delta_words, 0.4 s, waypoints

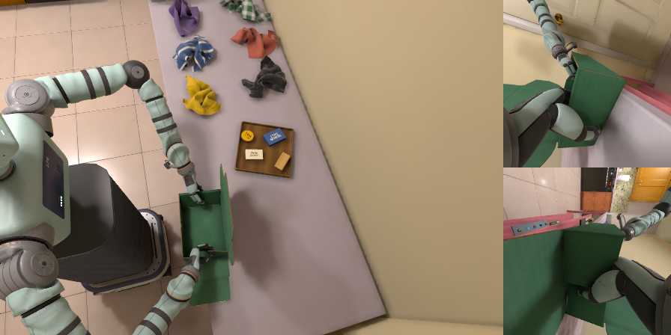R -33 1147 174, 70 66 28, -28 -10 95, 0, tips 14 36 104, 17 45 105, 4 44 105. L -80 1146 397, 49 87 -6, -15 15 98, 37, tips 13 -24 105, 18 -75 105, 3 -73 105. Base. Camera 1180, 9 91 41, 99 -10 0

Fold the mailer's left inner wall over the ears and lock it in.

R right 1 down 1 tipaway 0t502531481i499478488m501483488 L right 1 tipnear 1 cw 1 close 6t500495500i500501500m501500500 B500500500
